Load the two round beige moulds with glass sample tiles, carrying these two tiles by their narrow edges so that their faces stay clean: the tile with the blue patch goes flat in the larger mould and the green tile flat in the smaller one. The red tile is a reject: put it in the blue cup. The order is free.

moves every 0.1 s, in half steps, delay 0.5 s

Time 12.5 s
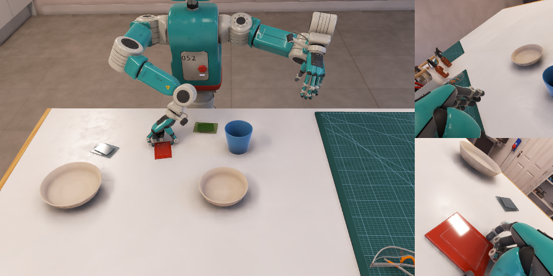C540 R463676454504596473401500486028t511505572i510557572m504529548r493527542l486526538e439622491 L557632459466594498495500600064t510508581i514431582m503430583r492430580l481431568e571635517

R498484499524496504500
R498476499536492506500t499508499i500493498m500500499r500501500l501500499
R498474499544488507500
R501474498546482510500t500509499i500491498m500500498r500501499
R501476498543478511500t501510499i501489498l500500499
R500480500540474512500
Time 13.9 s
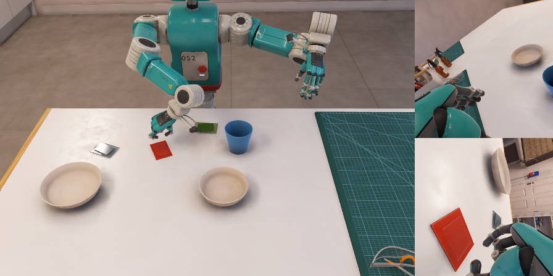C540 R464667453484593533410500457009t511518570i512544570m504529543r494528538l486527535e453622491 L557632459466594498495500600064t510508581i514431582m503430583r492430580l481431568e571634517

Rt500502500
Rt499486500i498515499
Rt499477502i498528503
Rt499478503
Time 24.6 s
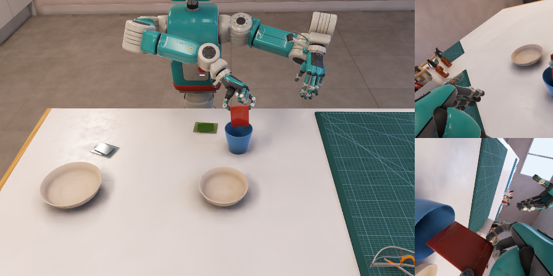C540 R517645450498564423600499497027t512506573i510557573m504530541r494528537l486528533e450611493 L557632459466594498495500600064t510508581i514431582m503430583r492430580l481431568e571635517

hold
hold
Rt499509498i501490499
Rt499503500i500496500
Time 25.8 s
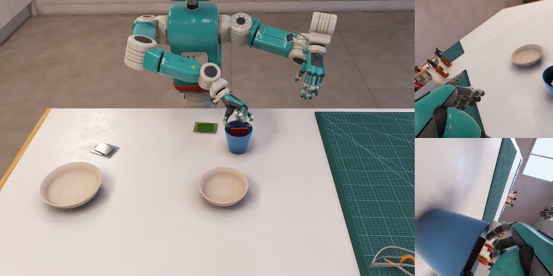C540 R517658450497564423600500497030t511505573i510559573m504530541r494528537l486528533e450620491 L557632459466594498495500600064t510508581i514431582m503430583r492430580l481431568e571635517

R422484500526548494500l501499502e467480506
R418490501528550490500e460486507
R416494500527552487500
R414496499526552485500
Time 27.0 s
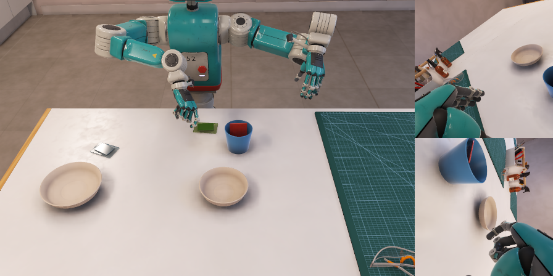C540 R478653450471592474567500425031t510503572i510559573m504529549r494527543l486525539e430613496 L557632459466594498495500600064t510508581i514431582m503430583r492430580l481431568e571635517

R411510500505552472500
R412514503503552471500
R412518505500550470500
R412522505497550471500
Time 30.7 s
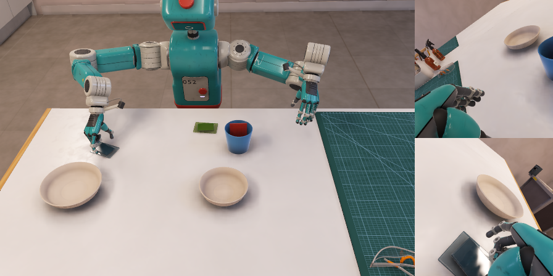C540 R424672450525596489459500409040t510497576i510565577m504529549r494527543l486525539e398643519 L557653459466594498495500600064t510508581i514431582m503430583r492430580l481431568e572657515

Rt499505496
Rt499506497i500494497
Rt499506499i500495499
Rt499505500i500494500
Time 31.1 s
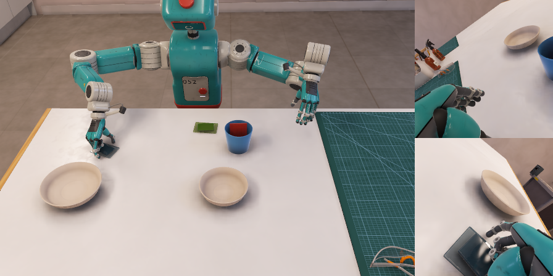C540 R424675450525596489459500409040t511497576i510565577m504529549r494527543l486525539e398644519 L557653459466594498495500600064t510508581i514431582m503430583r492430580l481431568e572657515

Rt499505500
Ri500499500
Rt498505500i500495500
Rt499506500i501494500m500500498r500500499l500500499
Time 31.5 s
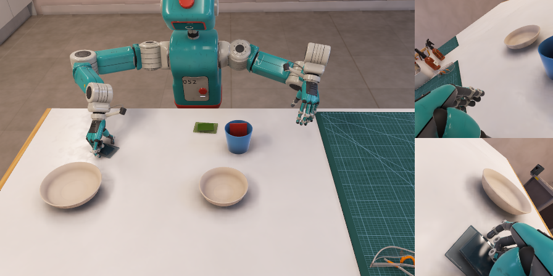C540 R424676450525596489459501409033t511501572i510561573m504529549r494527543l486525539e398645519 L557653459466594498495500600064t510508581i514431582m503430583r492430580l481431568e572658515

Ri501493499r500500498
Rt499506500m500500498
Rm500500498r499500498l500500499
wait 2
R499490502
R498472499
R496446490497504501500t500508499i500493499l500501499
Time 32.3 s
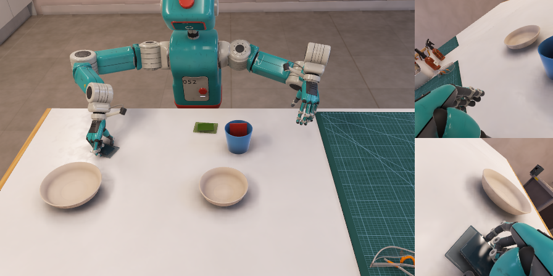C540 R424676450525596489459500409028t511505572i511556572m504529546r494527541l486526538e398645519 L557653459466594498495500600064t510508581i514431582m503430583r492430580l481431568e572657515

R494428478494508504500
R488434456490514504500t500510499i500491499m500500499r500501499
R484448435486520507500t500510498i501489498m500500498l500500499
R479466420484524508500e547480439
R477480413483526510500t500512498i502487497m500500498r500500498l500500499e556484437
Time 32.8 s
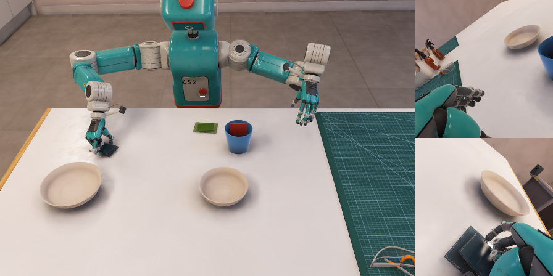C540 R424674449525596489459500409027t510505573i511556572m504529545r493527540l486526537e398644519 L557653459466594498495500600064t510508581i514431582m503430583r492430580l481431568e572658515

R476490412484528513500
R477500415484526513500
R482512428487522512500t500512497m500501499r500501499l501501499
R487518443489518511500
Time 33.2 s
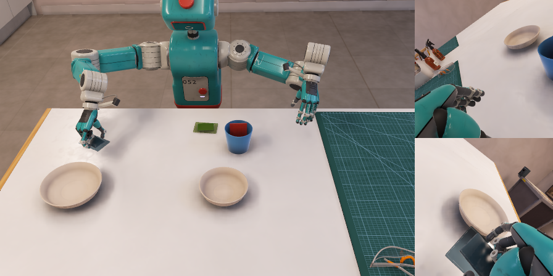C540 R421661440520596481451493413027t511506573i510557573m504529544r493527540l486526536e403639512 L557653459466594498495500600064t510508581i514431582m503430583r492430580l481431568e572657515

R490516468492512508500
hold
hold
R499500508
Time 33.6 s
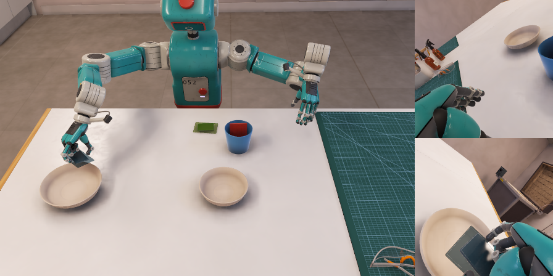C540 R416658420508594467436480426027t511506573i510557573m504529542r493527538l485526535e416637499 L557653459466594498495500600064t510508581i514431582m503430583r492430580l481431568e572657515

hold
hold
hold
hold
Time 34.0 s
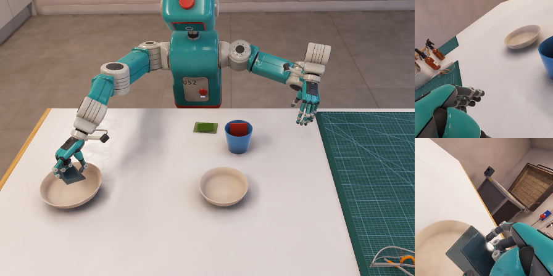C540 R414661411500593462431473433027t511507573i510557573m504530542r493528537l486527534e429641491 L557653459466594498495500600064t510508581i514431582m503430583r492430580l481431568e572657515

R501522509499500497500
R500542506
R498544506501500498500
R500534506
R501524509
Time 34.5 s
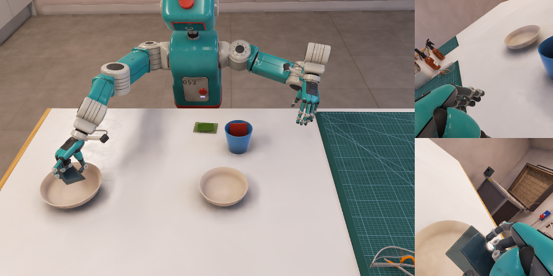C540 R414661411500593462431473433027t511507573i510557573m504530542r493528537l486527534e429641491 L557653459466594498495500600064t510508581i514431582m503430583r492430580l481431568e572657515

R501518509
hold
hold
hold
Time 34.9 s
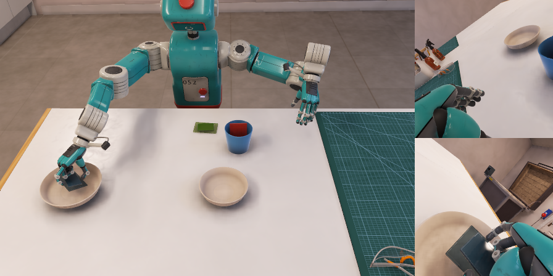C540 R413668411501593462431473433027t511507573i510557573m504530542r493528537l486527534e428644491 L557653459466594498495500600064t510508581i514431582m503430583r492430580l481431568e572657515

hold
R499500508t499509498i501489498
Rt500503500i501496500
Rt500499500i500501500
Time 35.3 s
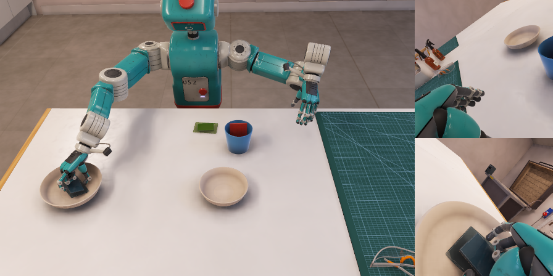C540 R414672411501593462431474433027t511507573i510557573m504530542r493528537l486527534e427646491 L557653459466594498495500600064t510508581i514431582m503430583r492430580l481431568e572657515

Rt500497500i500503500
hold
Rt500497500i500501500m500499502r500500501l500500501
R501494509t499497500i500501500m500499504r500499502l500499502
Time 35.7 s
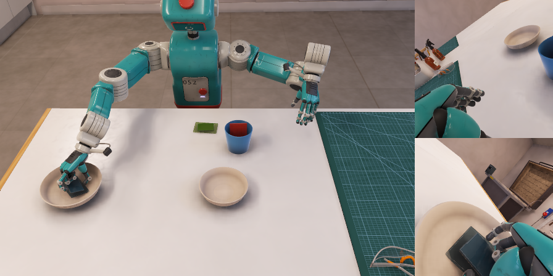C540 R414672411501593462431474433027t511507573i510557573m504530542r493528537l486527534e427646491 L557653459466594498495500600064t510508581i514431582m503430583r492430580l481431568e572657515

R503472514501500498500m500499505r500498503l501498502
R503448523502500496500t499496502i500505503m500500504r500499504l500499502
R507436540504500495500t500495503m500500503
R510432554508500492500i500503503m500500502l500500501e462460530
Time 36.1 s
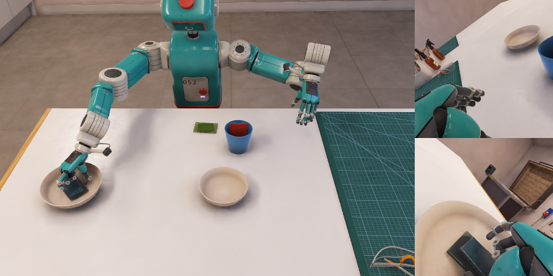C540 R413672411501593462431474433030t511504573i510560573m504530542r493528537l486527534e427646491 L557653459466594498495500600064t510508581i514431582m503430583r492430580l481431568e572657515

R514434562508500490500r500500501l500499502e465458533
R515440563508500490500m500500501r500500501
R513448557508500492500l500500501
R512456550507500494500
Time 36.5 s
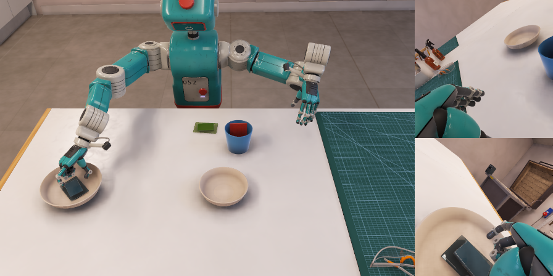C540 R414666413502593463430475433034t510501574i510562574m504529547r493527541l486526537e424643493 L557653459466594498495500600064t510508581i514431582m503430583r492430580l481431568e572657515

R506474533
R501492513503500499500
hold
hold
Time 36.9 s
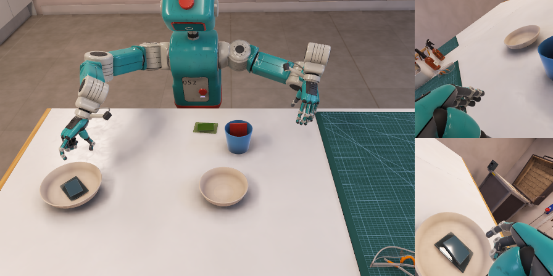C540 R417652424508594468429483432040t510497576i510565577m504529549r493527543l486525539e415634500 L557653459466594498495500600064t510508581i514431582m503430583r492430580l481431568e572658515

hold
hold
R500500504
hold
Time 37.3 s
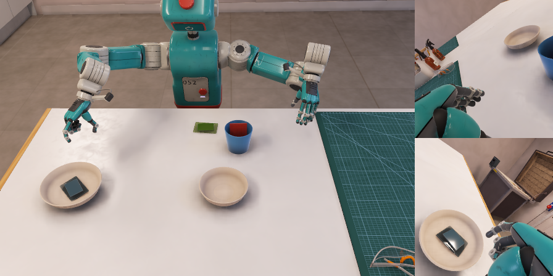C540 R419647431510595471429487431040t510497576i510565577m504529549r493527543l486525539e413631504 L557653459466594498495500600064t510508581i514431582m503430583r492430580l481431568e572658515

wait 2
Li499500500m500504500r500501500
Li498500500m500521496r500513500l500505503
Lt500501499i497500499m501536482r501534491l502524504
Lt500501498i497500498m501533471r501541472l505540491
Lt500500498m500519474r501527466l504535473
Lt500500499m500506484r501510476l504517470
Lm501502495l501503482
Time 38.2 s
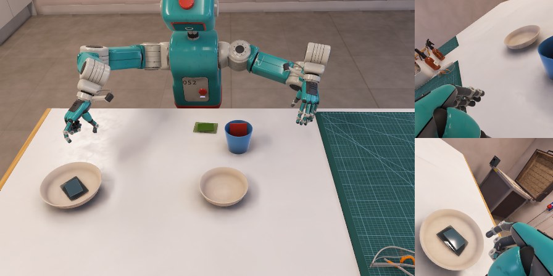C540 R419647431510595471429487431040t510497576i510565577m504529549r493527543l486525539e413631504 L557653459466594498495500600064t510508581i514431582m503431583r492430580l481431568e572658515

Lm501500497l500500493
Lr500500498l500500497
Lr500499497e506488511
Le514470523
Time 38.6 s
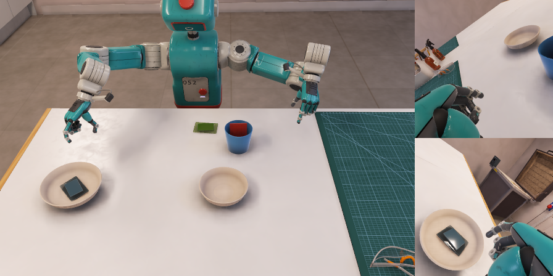C540 R419647431510595471429487431040t510497576i510565577m504529549r493527543l486525539e413631504 L557653459466594498495500600047t510508580i510432581m503470556r493473555l486472559e572658515

L498498504r500500499e514468525
Le508476516
Le506478511
Le505480509
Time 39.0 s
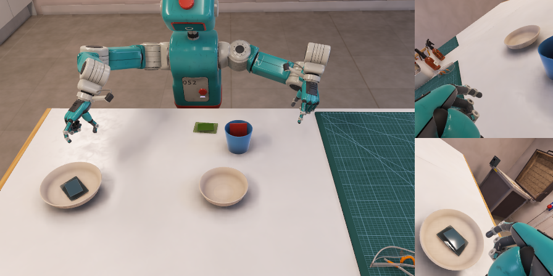C540 R419647431510595471429487431040t510497576i510565577m504529549r493527543l486525539e413631504 L557653459466594498495500600047t510508580i510431580m504471550r494474546l486475541e572658515

Le503484508
Re506498496 Le500484504
hold
Re506500496 Le499490502
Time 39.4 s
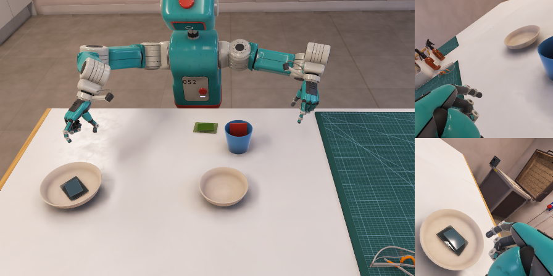C540 R419647431510595471429487431040t510497576i510565577m504529549r493527543l486525539e413631504 L557653459466594498495500600047t510508580i510431580m504471549r494474544l486475540e575651520

hold
Re506500496 Le499488502
hold
hold
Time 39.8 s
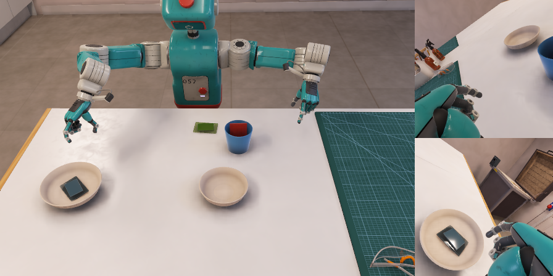C540 R419647431510595471429487431040t510497576i510565577m504529549r493527543l486525539e413631504 L557653459466594498495500600047t510508580i510431580m504471549r494474544l486475540e576647523

hold
hold
L484472507t500496498i500505497
L463448511501502498500t500492500i500507501
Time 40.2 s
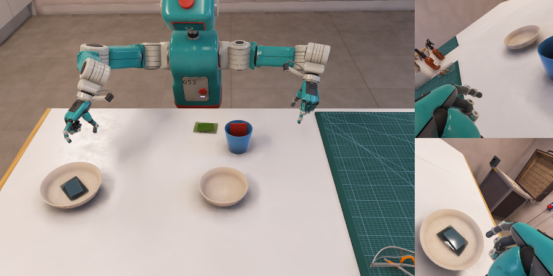C540 R419647431510595471429487431040t510497576i510565577m504529549r493527543l486525539e413631504 L557653459466594498495500600047t510508580i510431580m504471549r494474544l486475540e576645524

L437452515499506497500t501476501i501523501m500500498r500500498l500500499
L414470521499508497500t500499498i500500498m499500500r500500499
L403486525501508498500t501490500i501511498m500500499
L401496524501508498500t499512497i499489496m500500501r500500501
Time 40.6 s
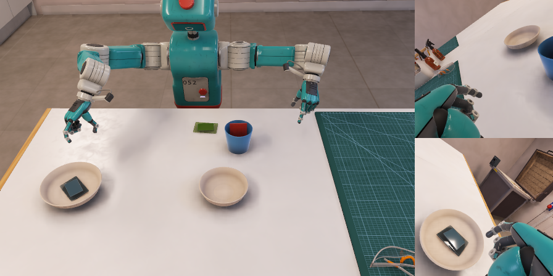C540 R419647431510595471429487431040t510497576i510565577m504529549r493527543l486525539e413631504 L557652459466594498495500600047t510508580i510431580m504471549r494474544l486475540e576645525

L401504524499508497500t500498500i500502500
L401510524499508497500t501482497i502516497m500500498r500499499l500499499
L401518524501508498500t500502498i500497499m500501500r500500501l500500501
L404524523501510498500t500495500i500505498m500500499r500500499l501500500e470482457
